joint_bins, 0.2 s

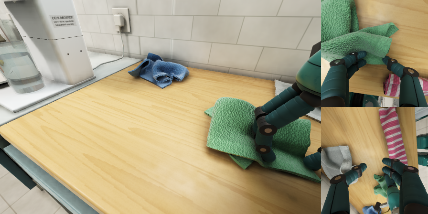R joints 93 76 -74 119 102 -87 -97, 385 -231 1024, 0 0 -100, -94 35 0, 36, tips 0 -27 145, 12 26 147, -12 26 147. L joints 110 19 -100 91 -76 66 3, 370 -76 901, 0 4 -100, 6 -100 -4, 36, tips 0 27 146, 12 -26 146, -12 -27 147. Torso joints 486. Base. Head 25 35. Camera 188 37 1060, 74 35 -57, 42 -91 0

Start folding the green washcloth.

128 128 128 128 128 128 128 73 128 128 128 128 128 128 128 128 128 128 129 128 129 127 128 128 51 128 120 128 128 134 128 128 135 128 128 128 128 128 128 128
